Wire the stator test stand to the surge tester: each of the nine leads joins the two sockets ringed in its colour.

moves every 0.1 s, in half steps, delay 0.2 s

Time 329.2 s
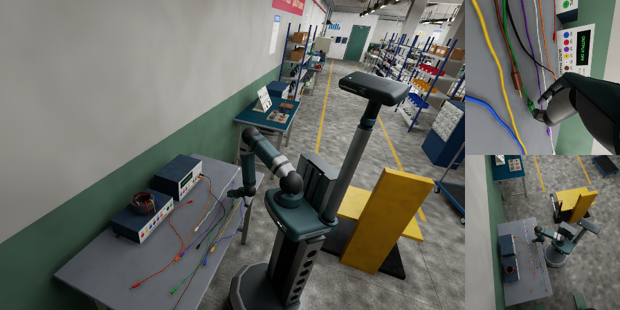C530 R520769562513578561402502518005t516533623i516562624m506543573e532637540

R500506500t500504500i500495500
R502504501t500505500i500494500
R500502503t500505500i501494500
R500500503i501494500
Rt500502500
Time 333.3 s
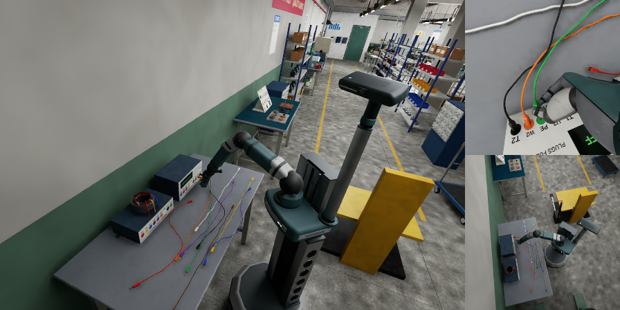C530 R461761593467546582480582446000t516536624i516557626m506545563e521640531

hold
hold
hold
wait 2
R499502502505490496500
R495502504507482493500
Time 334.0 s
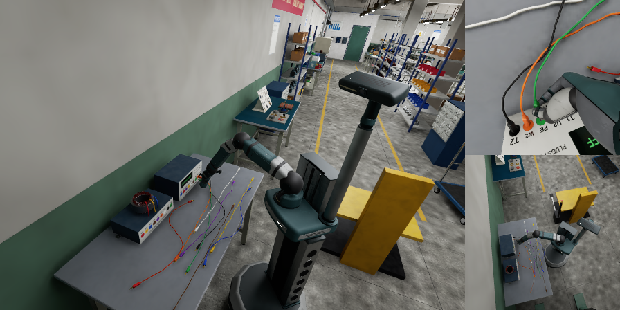C530 R460762594466546582480582446001t516536624i516557625m506545563e520642531

R491502506
R488500506
R487498505
R487498505
R488500503
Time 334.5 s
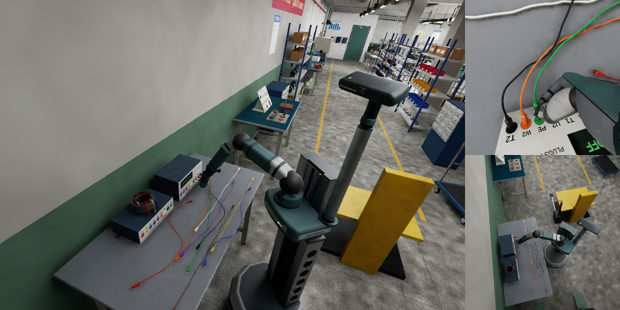C530 R459762595461545581487584447001t516536624i516557625m506545563e520643532

R490500503
R493500503
Rt499509497i501490497
Rt499511497i502488496
Rt499513496i502486495
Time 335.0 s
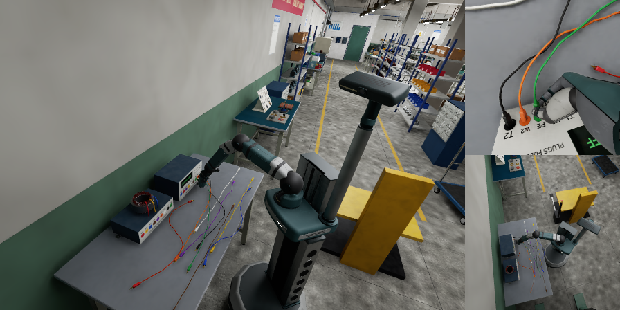C530 R456762595461545581487584447001t517536624i516557625m506545563e519645532

Rt500514495i503485494
Rt500516495i503483494
Rt501521492i504478491
R493500503t503535482i507464479m500500501
R489498505t506546470i511455466
